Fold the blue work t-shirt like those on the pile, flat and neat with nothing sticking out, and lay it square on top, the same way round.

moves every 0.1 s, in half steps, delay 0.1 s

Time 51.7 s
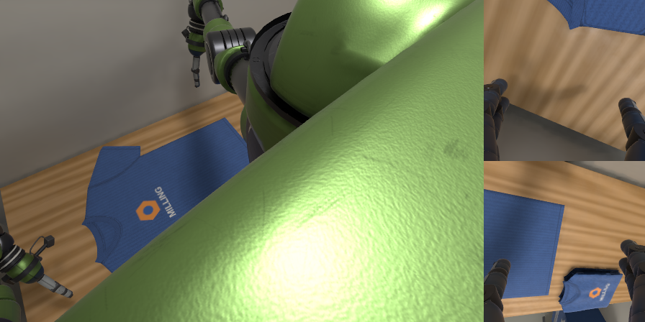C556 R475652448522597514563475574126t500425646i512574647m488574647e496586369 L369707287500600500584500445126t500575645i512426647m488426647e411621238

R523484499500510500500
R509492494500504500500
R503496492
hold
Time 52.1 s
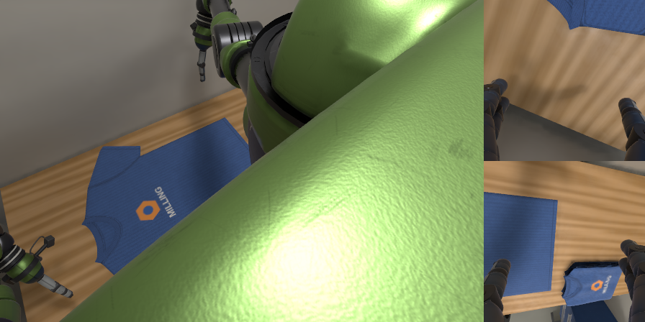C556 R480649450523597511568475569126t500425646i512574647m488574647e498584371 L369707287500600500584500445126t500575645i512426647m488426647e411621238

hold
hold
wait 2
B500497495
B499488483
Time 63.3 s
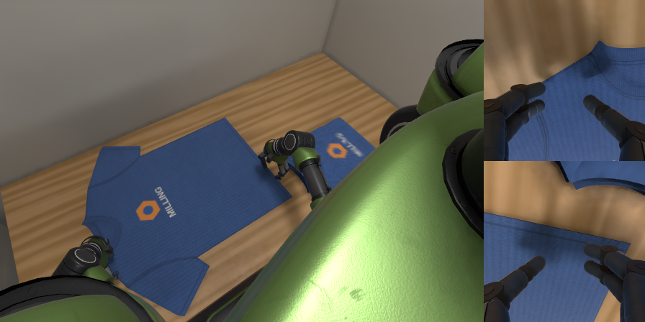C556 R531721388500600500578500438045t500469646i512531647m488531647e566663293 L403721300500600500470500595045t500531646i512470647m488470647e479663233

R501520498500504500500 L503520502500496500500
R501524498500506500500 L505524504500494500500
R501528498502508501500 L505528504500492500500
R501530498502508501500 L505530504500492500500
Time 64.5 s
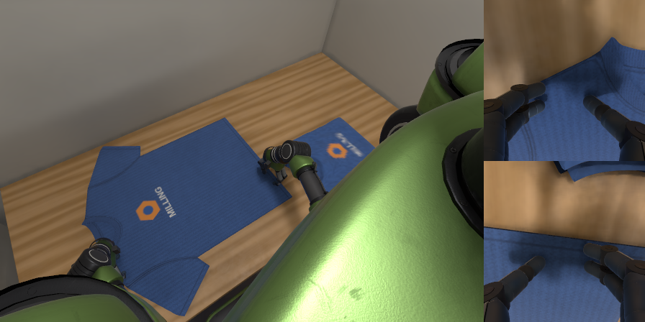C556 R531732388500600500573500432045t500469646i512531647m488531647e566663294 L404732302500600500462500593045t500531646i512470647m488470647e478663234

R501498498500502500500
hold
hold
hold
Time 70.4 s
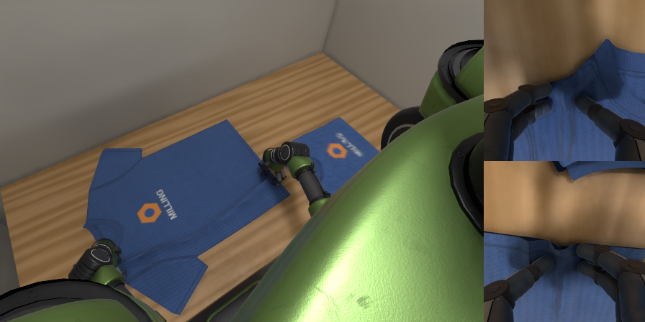C556 R531734388501600499572499431030t500477645i512523646m488523646e566663295 L403734302500600498462502592028t500522644i512476646m488478646e477663234

Rt500499501i500500501m500500501 L501508498t500505502m500497501
Rt500510498i500493499m500492499 Lt500494499i500507499m500506499
Rt500522492i500483495m500483495 L501508498t500482494i500516496m500515496
Rt500530486i500476491m500476491 Lt500473487i500523492m500523492
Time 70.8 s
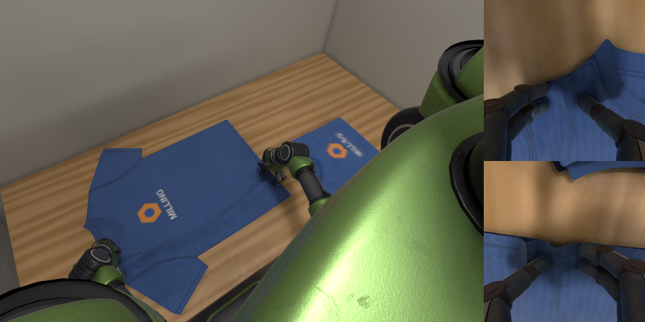C556 R531734388501600499572499431032t500475645i512524646m488524646e566663295 L403734302500600499462501592032t500524645i512474646m488475646e477663234

Rt500521491i500482494m500482494 L501504498t500477489i500519493m500520493
Rt500507499i500492499m500492499 L501502498t500489496i500510497m500511497
R501502498t500500503i500498501m500498501 L501502498t500497501i500504500m500504500
Rt500497504i500500502m500500502 L501504498t500501503i500500502m500500502
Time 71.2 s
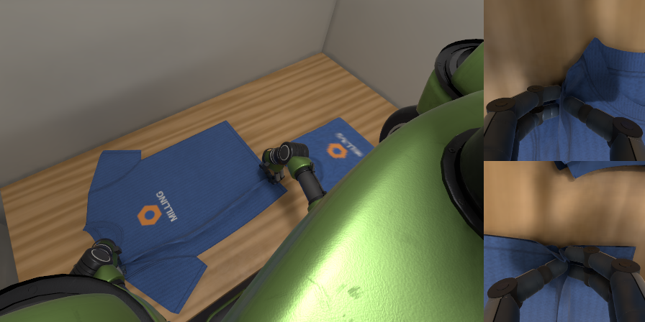C556 R531735388501600499572498431000t500495638i512509642m488509642e566663295 L403735302501600498462502592000t500507638i512489642m488490642e477663234

Rt500496503m500501501 L501506498t500503503i500499502m500499502
R501504498t500495504i500502502m500502502 Lt500504503i500498502m500498502
R501506498 Lt500504503
Rt500496503i500503502m500503502 L502510497t500504503i500497502m500497502
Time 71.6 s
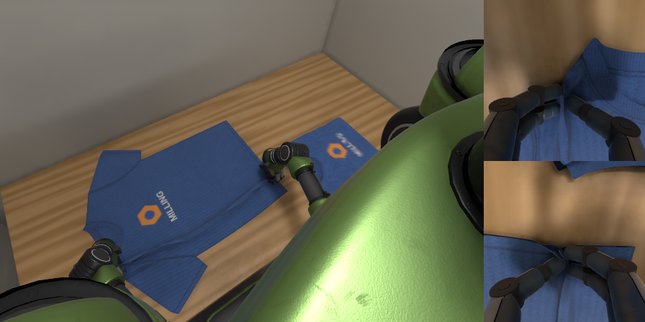C556 R531734388501600499572498431000t500492642i512509644m488509644e566663295 L403735302500600498462502592003t500509642i512489644m488489644e477663235

Rt500496502
R501506498t500494503i500504502m500504502 L502508497t500506503i500496502m500496502
Rt500490503i500507502m500507502 Lt500509503i500494502m500494502
Rt500488503i500509502m500509502 Lt500511503i500493502m500492502
R501506498t500489503i500509502m500509502 Lt500511503i500493502m500492502
Rt500489502i500508501m500508501 L501508498t500511503i500493502m500492502
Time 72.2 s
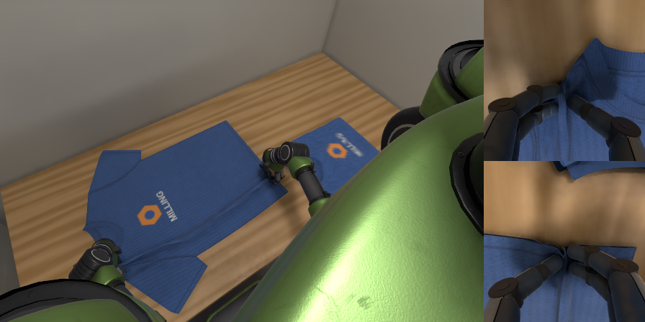C556 R531734388501600499572499431009t500488644i512513645m488513646e566663295 L403734302500600498462502592009t500512643i512486645m488486645e477663234

R500506497t500490502i500508501m500507501 Lt500511503i500494502m500493502
Rt500490502m500506501 Lt500511502i500494501m500494502
Rt500495502i500503501m500503501 L501508498t500506502i500497501m500496501
Rt500507498i500494498m500493498 Lt500496499i500505499m500504499
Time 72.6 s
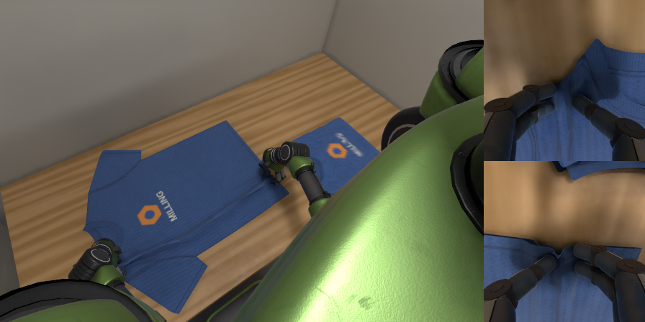C556 R531734388501600499572499431022t500481645i512520646m488520646e566663295 L403734302500600498462501592020t500518644i512481646m488481646e477663234

R501504498t500519493i500485495m500484495 Lt500485495i500513496m500511497
Rt500527486i500478491m500477491 Lt500476489i500520492m500519493
R501502498t500522488i500481492m500481492 Lt500476487i500520491m500519492
R500502500t500513494i500487496m500488495 Lt500485492i500514494m500513495
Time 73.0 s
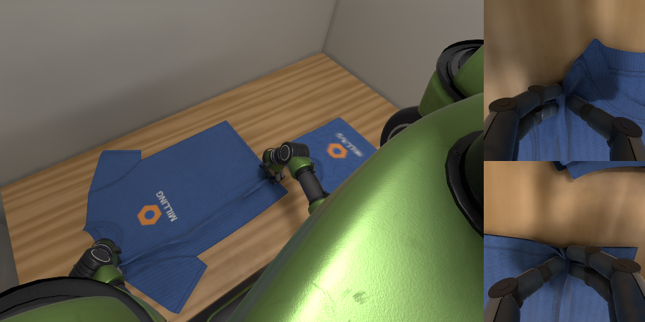C556 R531735388501600499572498431000t500495639i512509642m488508643e566663295 L403735302501600498462502592001t500508640i512490643m488489643e477663234

Rt500507498i500492498m500493498 Lt500489495i500511496m500509497
R501504498t500504500i500495500m500496500 L501504498t500491497i500508497m500507498
Rt500501501i500497500m500497500 L501506498t500493498i500506498m500505499
Rt500499502i500499501m500499501 Lt500495499i500505499m500504500
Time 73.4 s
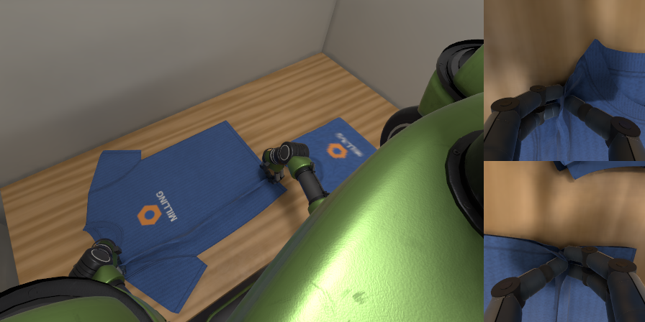C556 R531735388501600499572498431000t500495640i512508644m488508644e566663295 L403735302501600498462502592000t500508641i512491644m488490643e477663234

Rt500497502i500500501m500500501 L501508498t500498500i500503500m500502500
Rt500496503i500501501m500501501 Lt500500501i500502500m500500501
Rm500502501 Lt500499501m500501501
Rt500496502i500502501m500503501 Lt500494498i500506498m500505499
Rt500494503i500503502m500503502 L502508497t500491496i500508497m500507498
Rt500493503i500504502m500504502 Lt500483491i500515494m500514494
R500504497 Lt500481489i500517492m500516493
Rt500504499i500496499m500496499 Lt500479488i500519491m500517492
Rt500513494i500489495m500489495 L501506498m500518492
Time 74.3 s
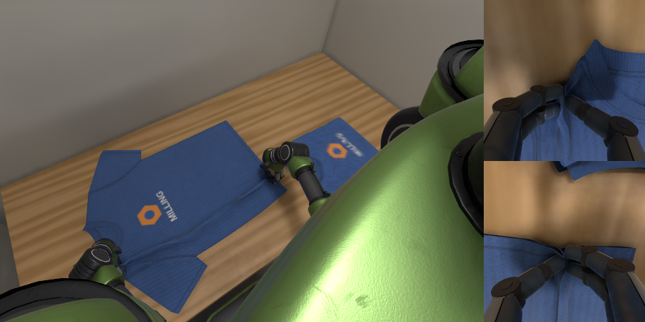C556 R531734388501600499572499431001t500491643i512509645m488509646e566663295 L403735302500600498462502592000t500507642i512491644m488491644e477663235

Rt500518490i500485493m500484493 Lt500479487
Rt500520489i500483492m500484492 L501508498
Rt500521487i500481491m500482491
Rt500522487
R501504498m500482491 L502506497
hold
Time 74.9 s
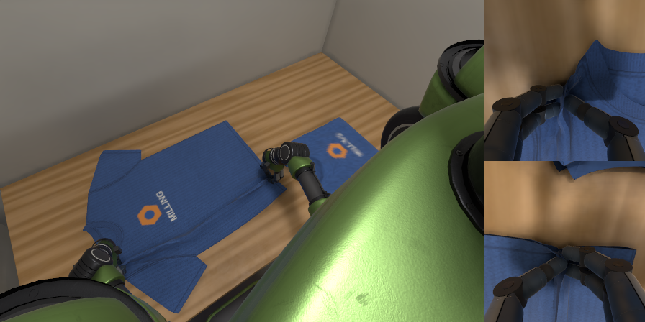C556 R531734388501600499572498431000t500495642i512506644m488506644e566663295 L403735302500600498462502592000t500507642i512491644m488491644e477663235

hold
L501508498
R501506498
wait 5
R501504498
R501500498 L501502498
R500494500 L501494498501500498500
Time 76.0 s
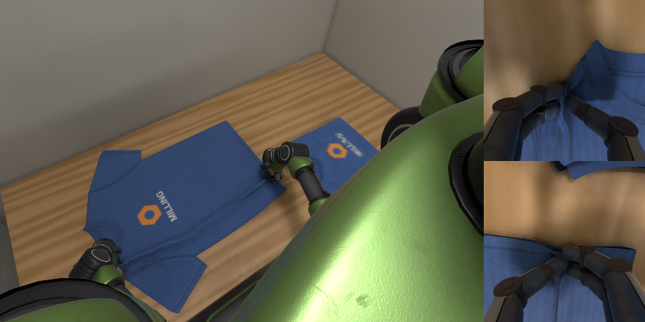C556 R531734388501600499572498431000t500495642i512506644m488506644e566663295 L403735302500600498462502592000t500507642i512491644m488491644e477663235

R499486502502500501500 L497486500
R498478503 L496478502503500500500
R495470506 L494470505
R494466508 L495466506503498502500
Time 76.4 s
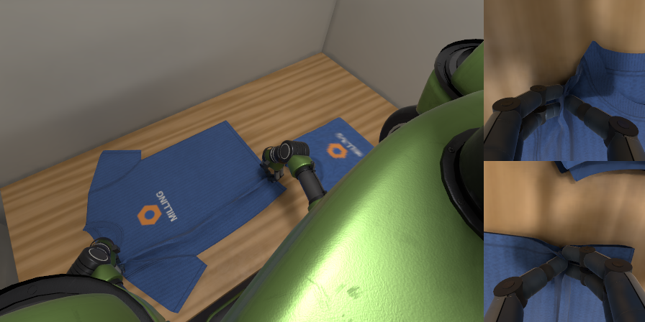C556 R531732389501600499572499431000t500495642i512506644m488506644e566663294 L403733303501600499462501592000t500507642i512490645m488492644e477663235

R493464512 L493464510
R491462516 L489462515
R489462519 L484460518500500500500
R485460524 L482458521
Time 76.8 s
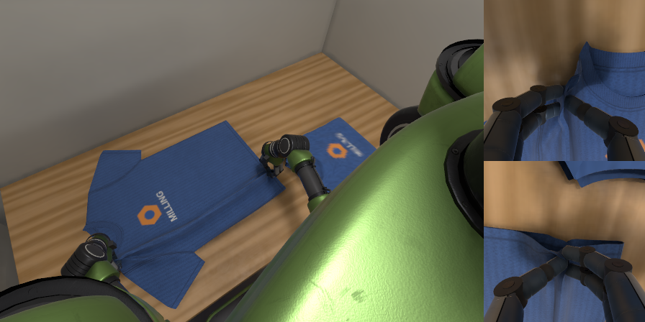C556 R530726391501600500572499431000t500495642i512506644m488506644e566663296 L402727304500600500461500592000t500507642i512490645m488492644e476663235

R483458527 L481458526
R480456530 L479456529
R478456534 L476456532
R477458535 L476458532
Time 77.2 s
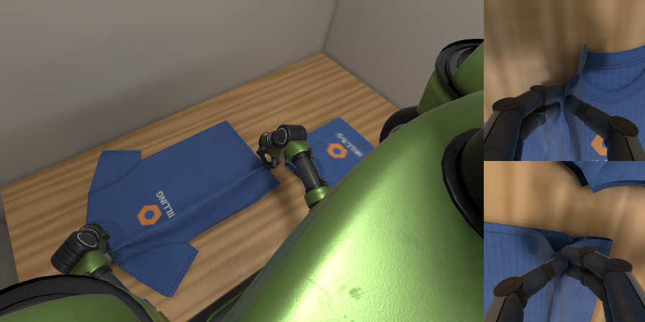C556 R526719396501600500572499431000t500495642i512506644m488506644e565663300 L398720309500600500461501592000t500507642i512490645m488492644e473663238

R477460535 L475460534
R478462534 L476464532
R479466532 L478468531
R483470527 L481472526
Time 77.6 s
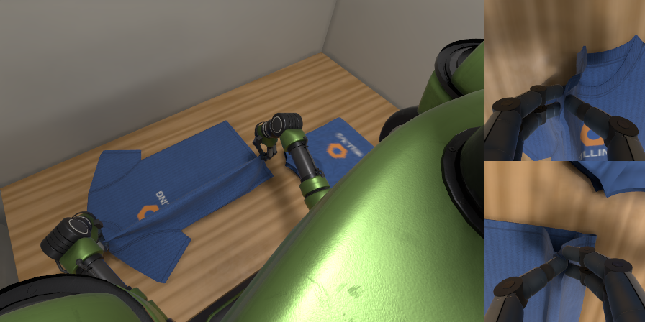C556 R523713402501600500572499431000t500495642i512506644m488506644e562663307 L394713315500600500461501592000t500507642i512490645m488492644e467662242

R490480517 L487480518
hold
hold
hold
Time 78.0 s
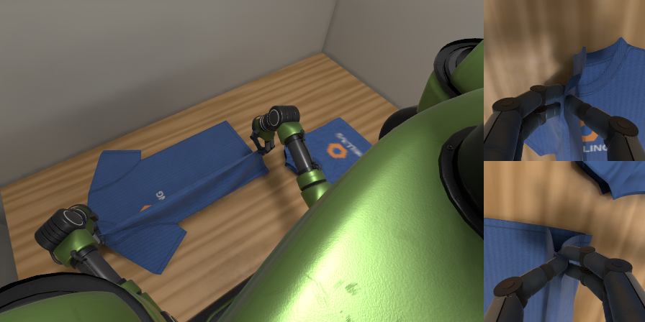C556 R521710405501600500572499431000t500495642i512506644m488506644e561662311 L392710318500600500461501592000t500507642i512490645m488492644e464662245

hold
hold
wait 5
R500498500
R496492502
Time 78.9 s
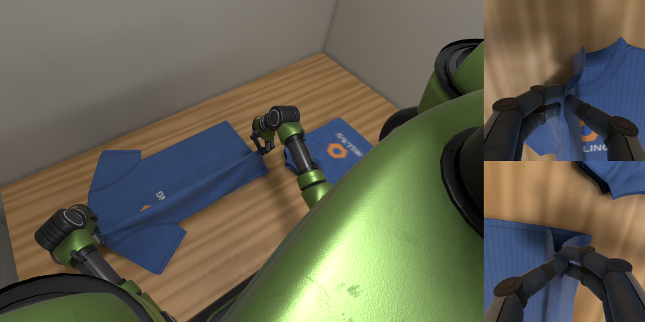C556 R521710405501600500572499431000t500495642i512506644m488506644e561662311 L392710318500600500461500592000t500507642i512490645m488492644e464662245

R493482507502498501500
R489474512
R487468515
R484464518
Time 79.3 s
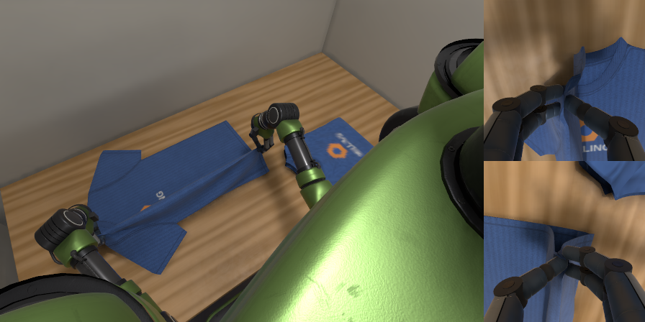C556 R519707406500600500573500432000t500495642i512506644m488506644e560662312 L392710318500600500461500592000t500507642i512490645m488492644e464662245

R483460520499498502500
R482458521
R481456523
R479456522500498500500
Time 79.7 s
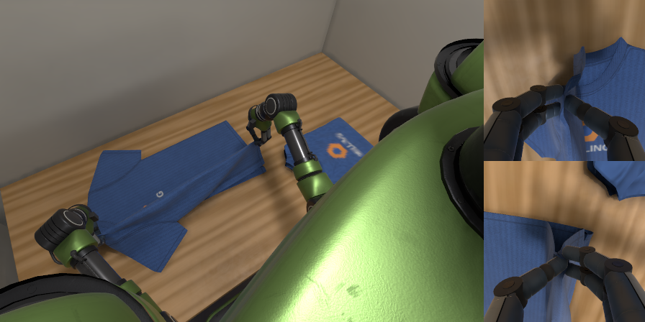C556 R516701410500600500574500432000t500495642i512506644m488506644e558661317 L392710318500600500461500592000t500507642i512490645m488492644e464662245

R479456522
R479456522
R482456521502498501500
R483460520
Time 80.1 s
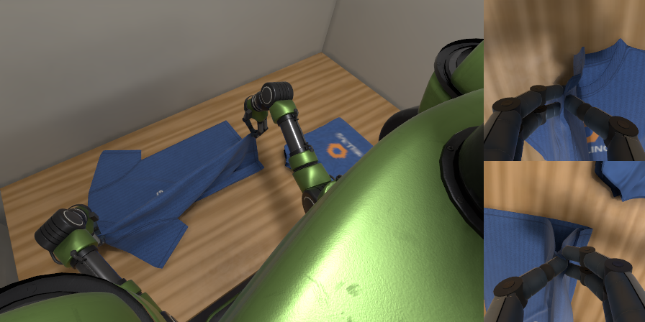C556 R513694414500600500574500433000t500495642i512506644m488506644e556660323 L392710318500600500461500592000t500507642i512490645m488492644e464662245

R484464518
R487468515500498500500
R488472513
R493482507 Li500520491
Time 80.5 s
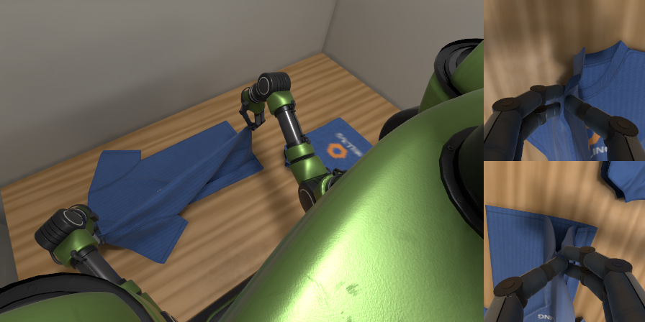C556 R510688417499600500575501434000t500495642i512506644m488506644e554658327 L392710318500600500461500592000t500507642i512490645m488492644e464662245

hold
R500496500
hold
Lt500478487i500520490
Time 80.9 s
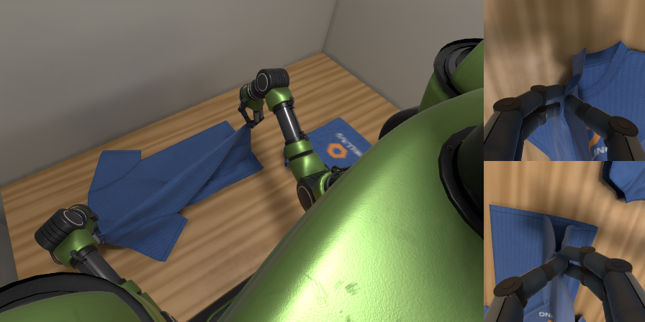C556 R509687418500600500575500434000t500495642i512506644m488506644e553657329 L392710318500600500461500592000t500507642i512491645m488492644e464662245

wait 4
R506506492
R512514487
R517522480
R520528475500502500500
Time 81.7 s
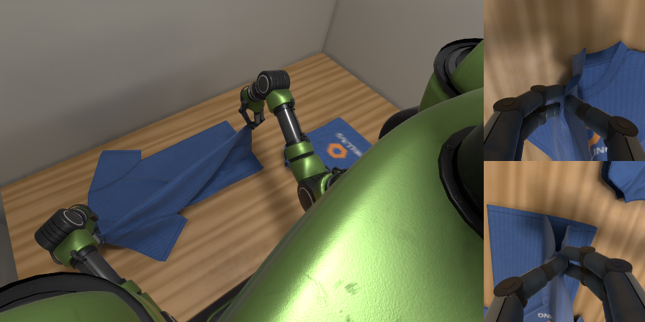C556 R510688417500600500575500434000t500495642i512506644m488506644e553658328 L392710318500600500461501592000t500507642i512491645m488492644e464662245

R523532472
R524536470
R525540469500502500500
R526542467
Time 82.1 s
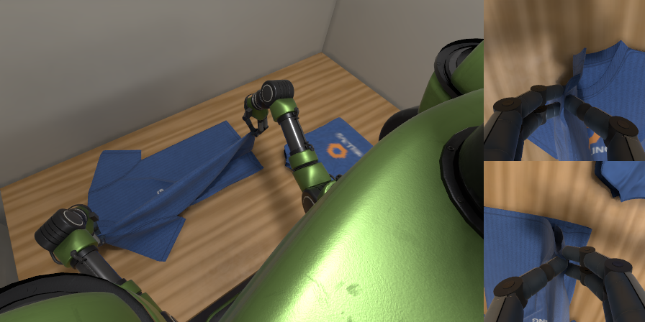C556 R513694413500600500574500433000t500495642i512506644m488506644e556659323 L392710318500600500461500592000t500507642i512491645m488492644e464662245

R527544466500502500500
R527542466t500521487
R526540467500502500500
R526540467
